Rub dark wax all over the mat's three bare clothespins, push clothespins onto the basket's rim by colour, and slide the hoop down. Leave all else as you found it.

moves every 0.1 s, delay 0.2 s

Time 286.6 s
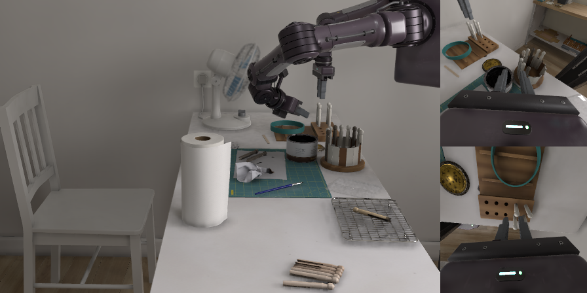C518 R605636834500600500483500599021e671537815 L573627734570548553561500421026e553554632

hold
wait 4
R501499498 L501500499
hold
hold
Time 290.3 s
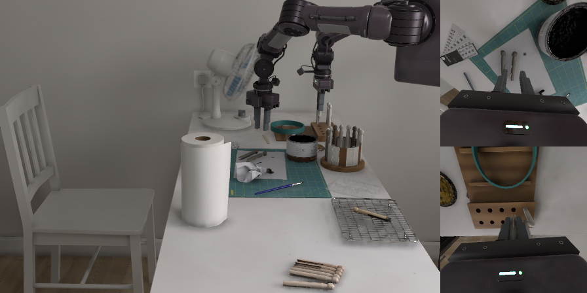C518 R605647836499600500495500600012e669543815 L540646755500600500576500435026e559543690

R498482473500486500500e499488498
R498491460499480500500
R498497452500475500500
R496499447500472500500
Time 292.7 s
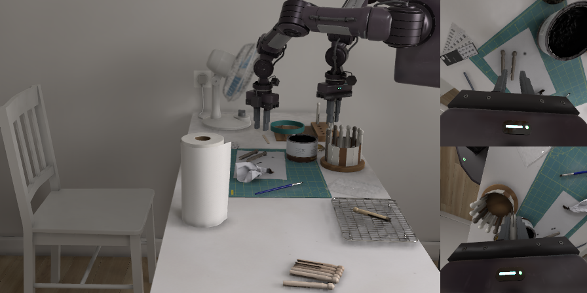C518 R596632728500600500412500452012e631527782 L540647754500600500576500435026e559544690

hold
hold
hold
R501500501
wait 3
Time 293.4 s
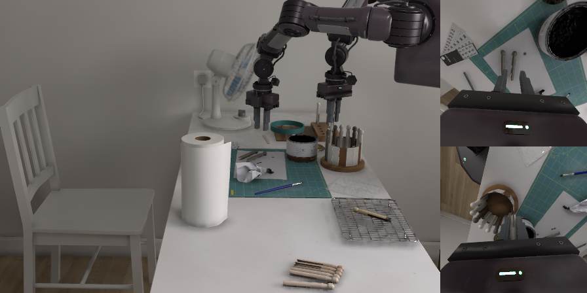C518 R596632728500600500412500452012e631527782 L540647754500600500576500435026e559544690

R501504500
R501511500
R501520500
R501526500
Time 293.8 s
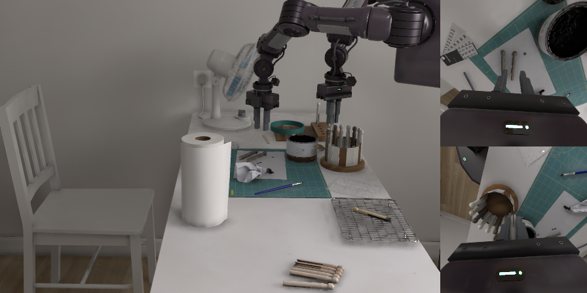C518 R596634728500600500412500452012e631527782 L540646754500600500576500435026e559544690

R501524500
R501519500
R502515501
R503513500
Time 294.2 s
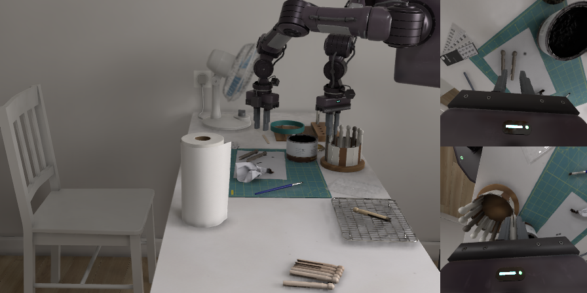C518 R596644728500600500412500452012e629534781 L540647754500600500576500435026e559544690

R503517501
R503522501e496512495
R503520501
R503516501
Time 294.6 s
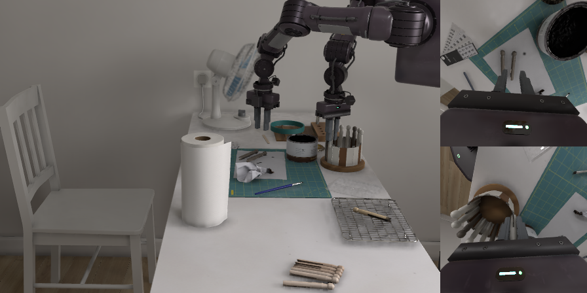C518 R596649728499600500412499452012e628537781 L540646754499600500576500435026e559544690

R503512501
hold
hold
hold
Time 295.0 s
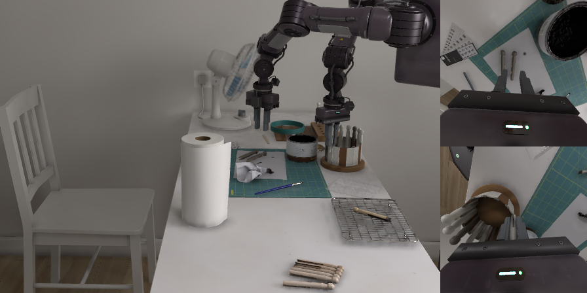C518 R596653728499600500412499452012e627539780 L540647754500600500576500435026e559544690

R503509500
R503512500
R503516500
R503520500
R503522500
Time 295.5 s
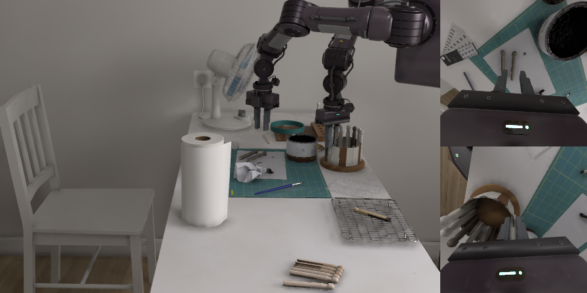C518 R596655728499600500412499452012e627540779 L540646754500600500576500435026e559544690

R503521500
R503518500
R503514501e500515500
R503510501
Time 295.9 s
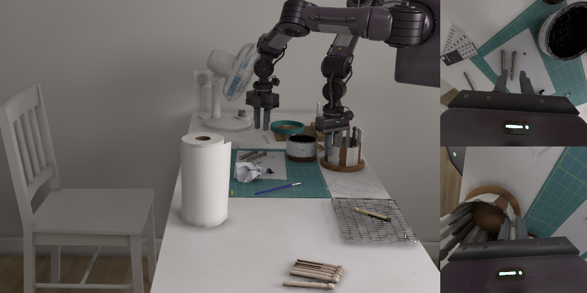C518 R596661728500600500412500452012e626545778 L540646754500600500576500435026e559544690

R503510501
hold
hold
R502505500
R501501500500500500510
